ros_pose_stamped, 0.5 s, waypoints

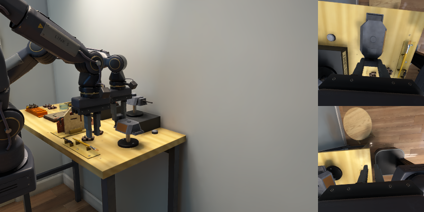R 292 -317 123, -1 0 -100, -100 -1 1, 18. L 498 -185 107, 0 0 -100, -100 0 0, 37. Base. Camera -90 -959 389, 71 66 -24, 68 -73 1
right_pose: {position: {x: 0.2921, y: -0.3165, z: 0.1231}, orientation: {x: 0.710, y: -0.705, z: -0.003, w: 0.003}}
right_gripper: {position: 0.0176}
left_pose: {position: {x: 0.4978, y: -0.1849, z: 0.1073}, orientation: {x: -0.708, y: 0.706, z: 0.001, w: 0.001}}
left_gripper: {position: 0.0366}
base: {forward: 0.0000, left: 0.0000, turn_left: 0.000}

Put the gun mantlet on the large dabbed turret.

right_pose: {position: {x: 0.2922, y: -0.3164, z: 0.1231}, orientation: {x: 0.710, y: -0.705, z: -0.003, w: 0.003}}
left_pose: {position: {x: 0.4985, y: -0.1858, z: 0.0831}, orientation: {x: -0.708, y: 0.706, z: 0.000, w: -0.002}}
left_gripper: {position: 0.0000}
